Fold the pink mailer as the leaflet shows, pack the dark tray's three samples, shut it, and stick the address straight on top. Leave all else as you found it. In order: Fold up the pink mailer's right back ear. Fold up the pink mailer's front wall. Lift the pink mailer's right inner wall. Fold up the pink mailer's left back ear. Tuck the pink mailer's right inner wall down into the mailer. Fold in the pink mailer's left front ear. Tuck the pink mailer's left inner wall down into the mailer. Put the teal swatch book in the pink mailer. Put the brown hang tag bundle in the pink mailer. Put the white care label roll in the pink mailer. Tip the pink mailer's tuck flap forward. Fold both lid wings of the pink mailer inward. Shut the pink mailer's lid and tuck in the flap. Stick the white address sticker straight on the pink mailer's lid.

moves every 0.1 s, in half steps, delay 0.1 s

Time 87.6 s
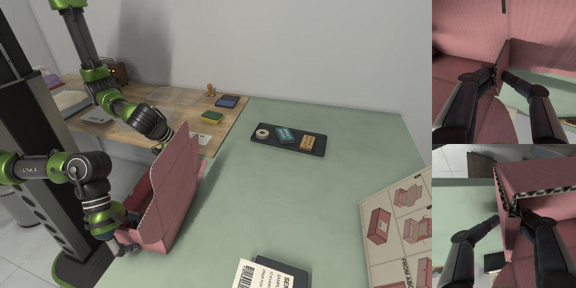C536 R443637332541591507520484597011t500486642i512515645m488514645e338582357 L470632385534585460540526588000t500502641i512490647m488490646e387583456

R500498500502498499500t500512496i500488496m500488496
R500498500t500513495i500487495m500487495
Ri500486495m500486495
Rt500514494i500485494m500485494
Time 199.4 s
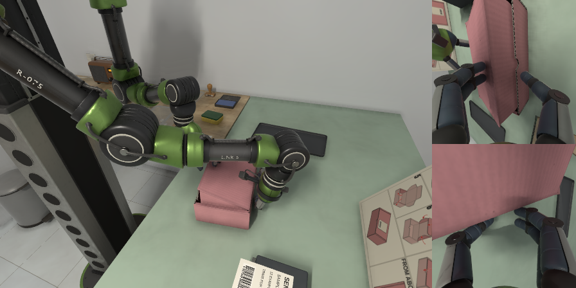C536 R529634371493579561530444577035t500474645i512525647m488525646e454562346 L488617384548578460429561535058t500537645i512462647m488462647e413582457

L484540504492500490500
L484546504495500491500i500502500
L486546503
R502498499 L491546504i500503500m500504499
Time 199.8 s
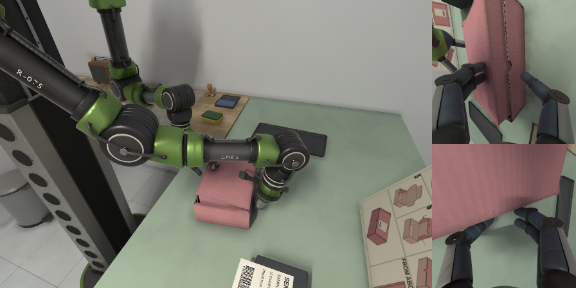C536 R529634371493579561530444577035t500474645i512525647m488525646e454562346 L486624384552574458432566533059t500537645i512462647m488461647e408581462

R511496496 L493542503
R524490491t500504500i500496500m500496500 L494536502m500505499
R533474481i500495500 L494524500i500502500
R533456464502502499500t500505500i500495500m500496500 Li500501500m500506500
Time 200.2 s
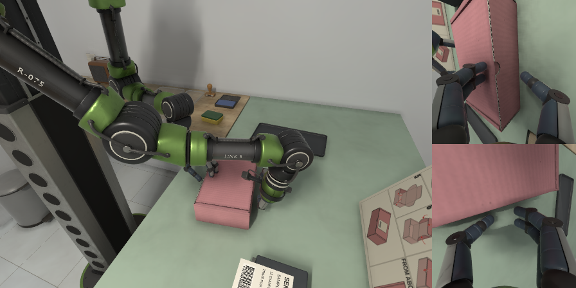C536 R532632369492579561530443577029t500476645i512523647m488523646e457559346 L486630384552574457433567533058t500537645i512464647m488460646e407581463

R520444434509518495500t500501500i500499500m500500501 Li500501500m500507500
R498440406515534488500t500504499i500497499m500497499 Li500501500m500509500
R476442383521550483500t500501500i500498500m500497500 Lm500510500
R461442367526560479500t500503499i500497499m500497499 Li500502500m500511500
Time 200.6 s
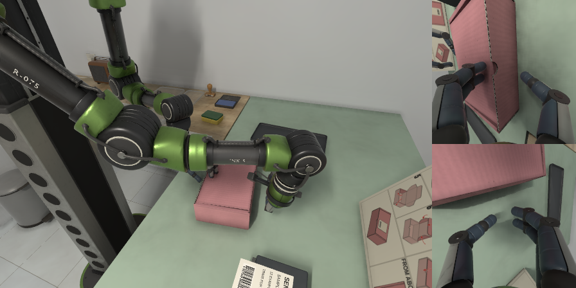C536 R534623357506575566538437568023t500480645i512519646m488520646e452564339 L485630384553573457433567532059t500537645i512462647m488459647e407581464

R455442361527566476500t500508497i500494498m500494498 Lm500512500
R448446361529568476500t500501500i500499500m500499500 Lm500513499
R427462374528568474500t500503500i500497500m500497500
R405480389528568472500t500496502i500503501m500502501 Li500502500m500514499
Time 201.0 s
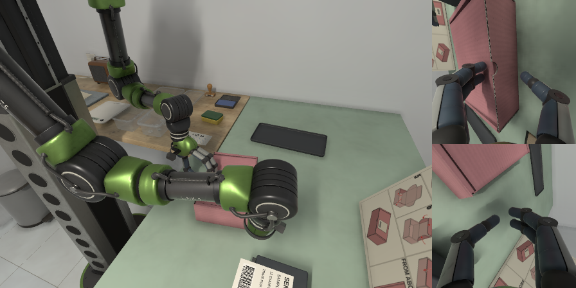C536 R528615334541561568549423541016t500483644i512516646m488517646e432574331 L485630384553573457433567532059t500537645i512463647m488459647e407581464

R382496406528568472500m500502501 Lm500515499
R367506417525568471500i500503501 Li500502500m500515499
R359514424525568471500 L498506501m500516499
R362518427523568470500t500499500 Li500502499m500517498
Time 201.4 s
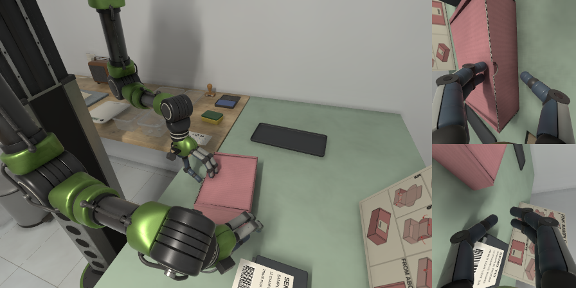C536 R509615319572544554546412510021t500481645i512519647m488519647e404582337 L486630384553573457433567532059t500537645i512463647m488460647e407581464

R385524435520560473500
R418530444515550477500 Lm500518498
R470540456509532486500 Li500502500m500519498
R511546468
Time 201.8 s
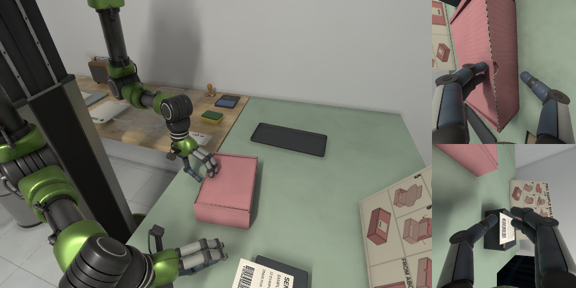C536 R494619308590529533534406490022t500480645i512519647m488519647e389582349 L486630384553573457434567532058t500537645i512464646m488460647e407581464

R524536480 Lm500520497
R517522489 Lm500520497
Lm500521497
R500502500
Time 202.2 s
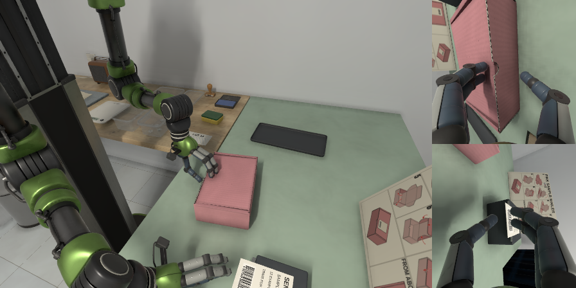C536 R498624306591527531532406488022t500480645i512519647m488519647e391583347 L486630384553573457434568532057t500537645i512465646m488461647e407581464

Li500500501m500521497
Lm500522497
R509500496t500502500i500498500m500498500 L496488501
R530502488t500505499i500496499m500496499 L493456503m500523497
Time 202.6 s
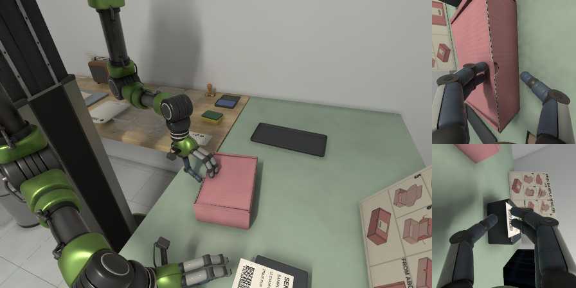C536 R498624306591527531532406488021t500480645i512519647m488519647e391583346 L486629384553573457434567532057t500537645i512464647m488462647e407581464

R544504481500498500500t500501500i500498500m500499500 L498416507i500500499m500521496
R552504480i500501500 L509378512i500499499m500512497
R543502483t500503500i500496500m500496500 L536386505496484506500t500492501i500509500m500505501
R526500490t500504500 L570434486488456513500t500488501i500512500m500500503
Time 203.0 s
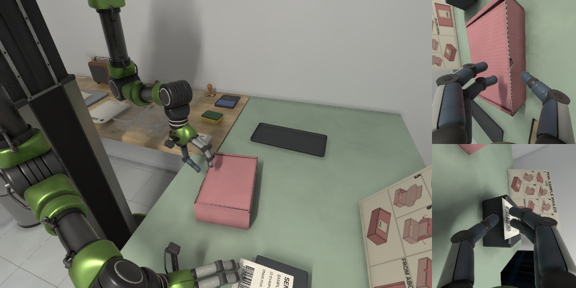C536 R505625303591527532532406488017t500483645i512517646m488516646e397583341 L487614385552574458432566531044t500536645i512466646m488483644e409582461

Ri500495500m500495500 L597484469483430522500t500488500i500512500
R502500499t500504500i500495500m500496500 L607514461480416527500t500491500m500497501
Rt500504500i500495500m500496500 L604520459480410531500t500496499m500502500
Ri500495500m500496500 L597516462481410533500t500497500i500503500m500500501
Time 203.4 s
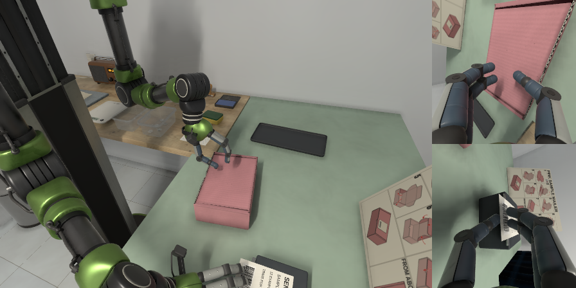C536 R507625302591528532533406488006t500488645i512510647m488511646e398583340 L504613380557578474418557493026t500523645i512477646m488482646e422583449

Rt500504500i500495500m500496500 L589512465480410538500t500497499i500502500m500501500
Rt500504500i500495500m500501500 L582510468482410541500t500492498i500505499m500505499
Rm500501500 L574508469483412545500t500499500i500501500m500501500
Ri500499500m500499499 L565506468484414547500t500496499i500504499m500503499
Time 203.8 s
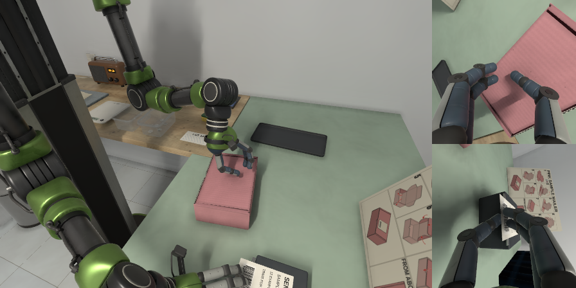C536 R507625302591528532533406488000t500491645i512506647m488511647e398583340 L518616375546588492423536447018t500518644i512481646m488485646e437580438

R499492503t500504498i500496498m500494498 L558504467485416549500t500502501i500501500m500497500
R499480503t500508496i500493496m500491497 L551500465487416550500
R499464503501500502500t500510495i500491496m500490497 L545494461488418552500m500497501
R496450501502500506500i500491496m500493497 L540488459487420554500i500500501
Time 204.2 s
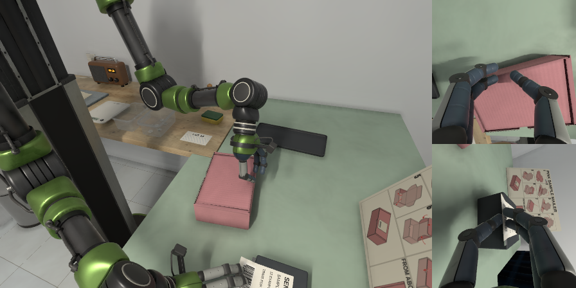C536 R507622302591528532533406488000t500492645i512506646m488508646e398583340 L526617369521598502451512414020t500519645i512482646m488482646e452575430

R494436502503500507500t500510495i500490495m500493497 L529486465488434546500
R494424502503500507500t500510495 L517488478492458529500
R495416504503500507500m500493497
R495412504503500507500
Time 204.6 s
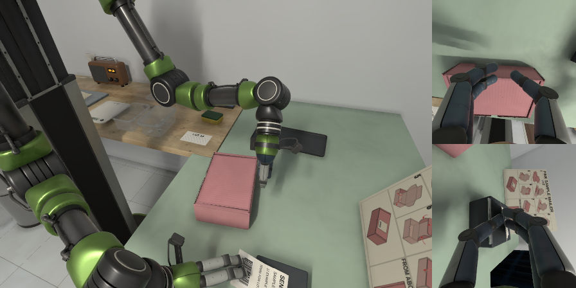C536 R506612302590531532537408487000t500493644i512505646m488507646e399583340 L530615364500600500476500403021t500520645i512482647m488482647e460570426

R495426504
R497454503503500503500
R497478503
Rt500506497i500493497m500496498
